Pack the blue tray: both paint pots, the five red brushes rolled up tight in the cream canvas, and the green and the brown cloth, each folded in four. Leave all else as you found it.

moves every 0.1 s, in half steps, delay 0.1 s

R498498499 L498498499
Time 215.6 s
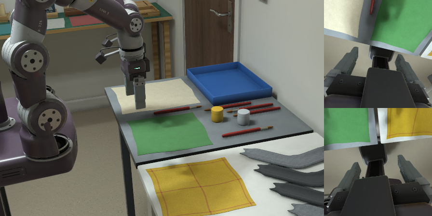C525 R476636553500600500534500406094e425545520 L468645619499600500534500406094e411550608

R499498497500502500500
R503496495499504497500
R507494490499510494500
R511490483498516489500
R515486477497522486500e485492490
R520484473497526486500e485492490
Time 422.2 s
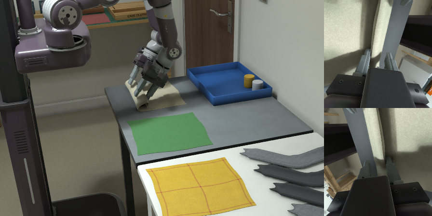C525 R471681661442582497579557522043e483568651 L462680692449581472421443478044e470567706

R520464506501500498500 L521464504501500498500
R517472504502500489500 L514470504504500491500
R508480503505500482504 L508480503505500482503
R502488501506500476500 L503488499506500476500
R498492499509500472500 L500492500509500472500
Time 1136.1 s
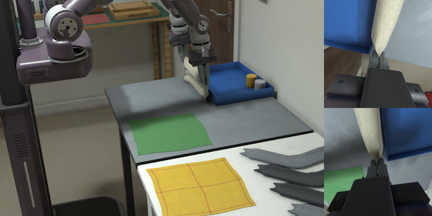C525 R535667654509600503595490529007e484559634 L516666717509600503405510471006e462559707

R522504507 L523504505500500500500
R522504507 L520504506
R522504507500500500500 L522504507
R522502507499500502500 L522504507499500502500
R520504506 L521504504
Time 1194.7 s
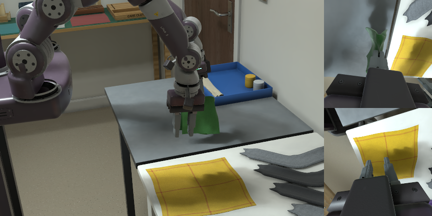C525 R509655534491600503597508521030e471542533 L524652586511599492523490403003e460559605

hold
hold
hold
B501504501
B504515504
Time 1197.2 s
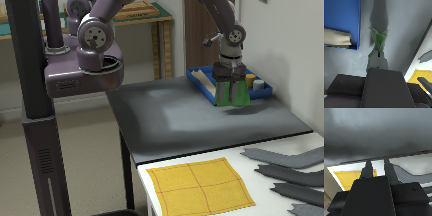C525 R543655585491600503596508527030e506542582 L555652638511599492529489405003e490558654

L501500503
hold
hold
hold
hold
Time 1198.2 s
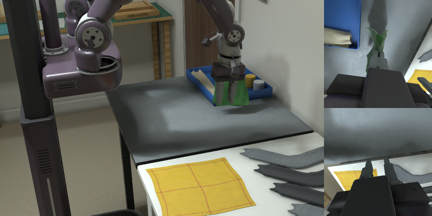C525 R544655585491600503596508527030e506542582 L556652638511599492529489405003e491559654

hold
hold
hold
hold
hold
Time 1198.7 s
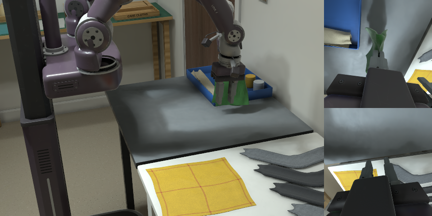C525 R544655585491600503596508527030e506542582 L556652638511599492529489405003e491559654

hold
hold
hold
hold
hold
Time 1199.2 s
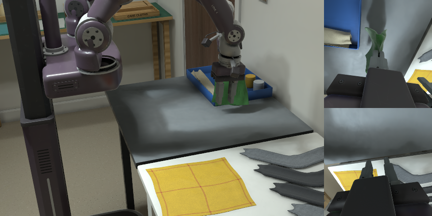C525 R544655585491600503596508527030e506542582 L556652638511599492529489405003e491559654

hold
hold
hold
hold
hold
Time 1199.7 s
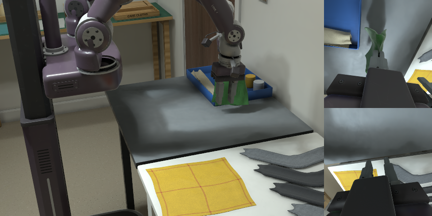C525 R544655585491600503596508527030e506542582 L556652638511599492529489405003e491559654

hold
hold
hold
hold
hold
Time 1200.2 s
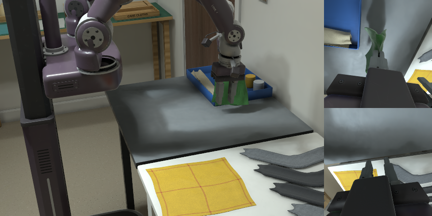C525 R544655585491600503596508527030e506542582 L556652638511599492529489405003e491559654

hold
hold
L501498503
L505500503498500499500
L513502506498500496500
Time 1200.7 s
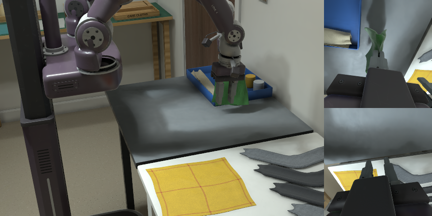C525 R544655585491600503596508527030e506542582 L556653638511599492529489405003e491560654

L518504509
L522504510496500495500
L526506512496498495500
L528506511496498495500
L526508512497500493500
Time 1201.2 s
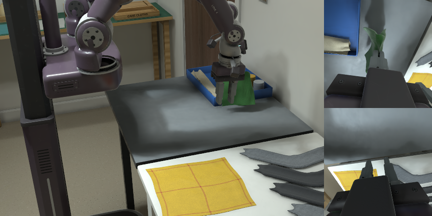C525 R544655585491600503596508527030e506542582 L563654641515598490529486405003e494565656

L525508514497500493500
L523508515494500494500
L521508516493500496500
L520510518493500496500
L517512518492500497500
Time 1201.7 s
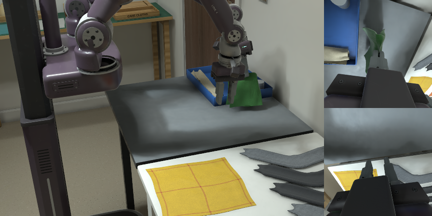C525 R544655585491600503596508527030e506542582 L569657644519597485528480406003e496571659

L513514520491500496500
L511514524491500496500
L508512524491500496500
L505512525492500497500
L502510525494500498500
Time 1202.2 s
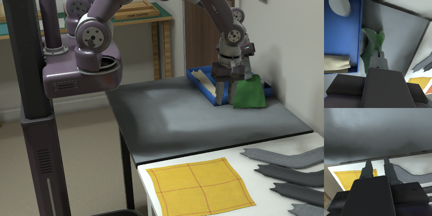C525 R544655585491600503596508527030e506542582 L573661650521595478527473408003e498576665

L498510525494500498500
L494512527494500498500
L491512528494500498500
L490510530496500499500
L490510527496500499500
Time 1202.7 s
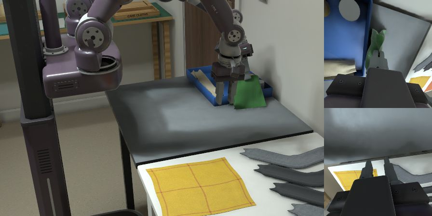C525 R544655585491600503596508527030e506542582 L572665657522594473527468409003e498577670

L491510528494500501500
L490512527
L491512528
L490514527
L490514527
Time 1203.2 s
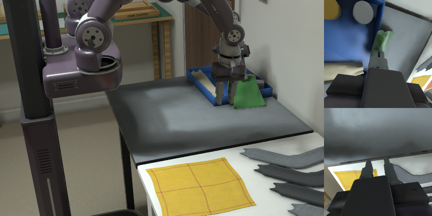C525 R544655585491600503596508527030e506542582 L570668664521593471527466410003e498579675

L489514528
L491514528499502502500
L491512525
L493510522
L493506514
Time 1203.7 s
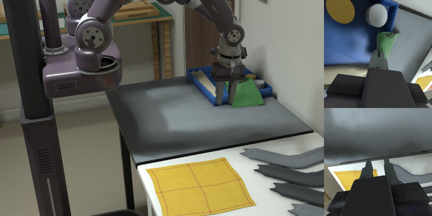C525 R544655585491600503596508527030e506542582 L568672670520593470527465410003e498582679

L493504510
hold
hold
hold
L498500503
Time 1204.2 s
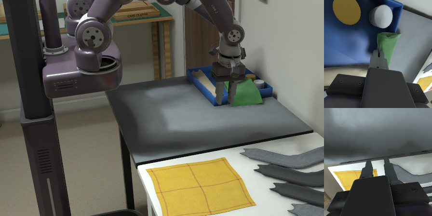C525 R544655585491600503596508527030e506542582 L568673671520593470527465410003e498582680

L497502505
L495504508
L494506513
L494508517
L492510519502500501500
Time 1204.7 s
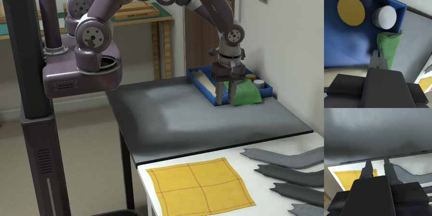C525 R544655585491600503596508527030e506542582 L567675674520593470527465410003e498584681

L491512518
L491514518
L492512519
L492512519
L494512517
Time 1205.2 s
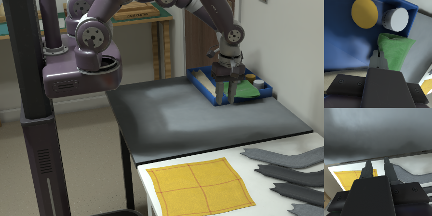C525 R544655585491600503596508527030e506542582 L566679679519594471527466410003e497586684

L492512516
L492512519
L492510519
L492512519
L492512519
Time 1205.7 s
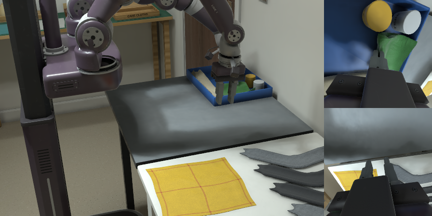C525 R544655585491600503596508527030e506542582 L564682683519594471527466410003e497589687

L492512519
L492508519
L492508519
L492506516
L494504513
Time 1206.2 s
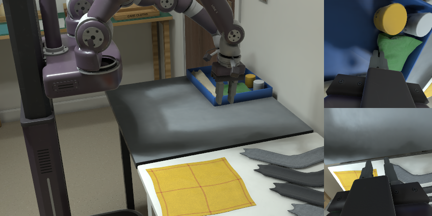C525 R544655585491600503596508527030e506542582 L563685688519594470527466410003e496592689

hold
L496500502
hold
L497500501
hold
hold
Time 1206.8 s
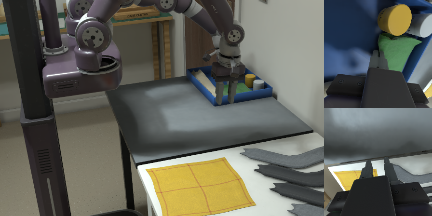C525 R544655585491600503596508527030e506542582 L562686689519594471527466410003e496592690

L497498501
L496498502
L495498504
L497498505
hold
L496498502
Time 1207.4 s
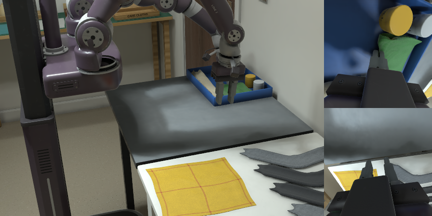C525 R544655585491600503596508527030e506542582 L562685690519594471527466410003e496592690

hold
L497498501
hold
hold
L497498501501498498510
L498498503501498498511
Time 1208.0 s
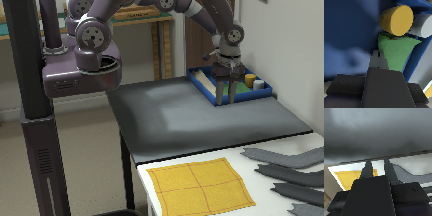C525 R544655585491600503596508527030e506542582 L562685690520594471527466410014e496592690

L497496505500500500500
L495498508500500500507
L495498508500500500500
L495498508
hold
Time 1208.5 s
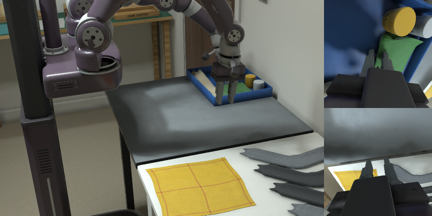C525 R544655585491600503596508527030e506542582 L562685692520594471528466410021e496591691

hold
hold
L497496501
hold
L497498505503500499500
L495498508506500502500
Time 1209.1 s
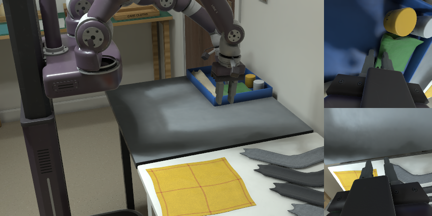C525 R544655585491600503596508527030e506542582 L561685693520594472528467410021e495591692

L494496513512500503500
L492492519517502504500
L490490522518500505500
L490486522516500505500
L489482517512500503500
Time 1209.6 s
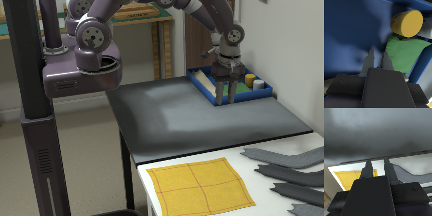C525 R544655585491600503596508527030e506542582 L560684697516597484528480406021e496587690

L488478511508500503500
L488478507506500502500
L491476503506500502500
L491474503506500502500
L489474502505500503500
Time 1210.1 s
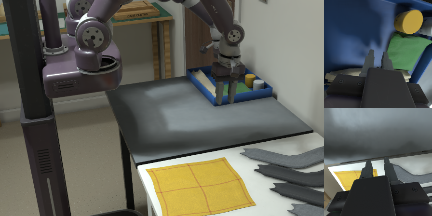C525 R544655585491600503596508527030e506542582 L558678699515598490528486405021e495580689

L489474502505500503500
L491472503504500501503
L491474503504500501500
L490474505503500502500
L491476503503500502500
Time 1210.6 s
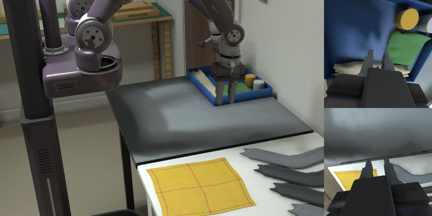C525 R544655585491600503596508527030e506542582 L556672700513599494529490405024e494573688

L491480503504500501500
L492486502
L496490499502500501500
L497494501
hold
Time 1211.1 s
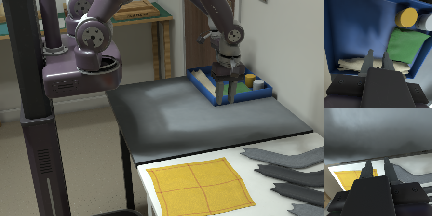C525 R544655585491600503596508527030e506542582 L555668701512599496529493404024e493570688

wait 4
L497498498
hold
L497498498
hold
hold
R496498502 L497496498502504501500
R497496505 L493494496502508501500
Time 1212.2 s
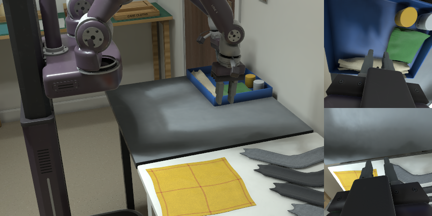C525 R544655585491600503596508527030e506542582 L554668700512599496528493404024e493570688

R496496507 L488490490502514501500
R495496511499500497500 L483486486503520502500
R493494514 L480480482505526503500
R492494516499500497500 L479480481505530503503
R492494516 L477480480506530506500
